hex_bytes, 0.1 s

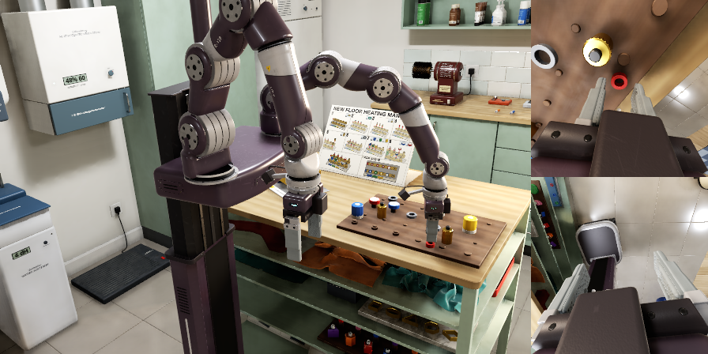R 54 490 854, 0 100 0, -48 0 -88, 94. L 458 704 1237, 0 100 0, -28 0 -96, 38. Base. Camera 759, -2 37 93, 100 6 0

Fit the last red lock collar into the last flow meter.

8008008008008008000007FF7FF84E800800800975800800800
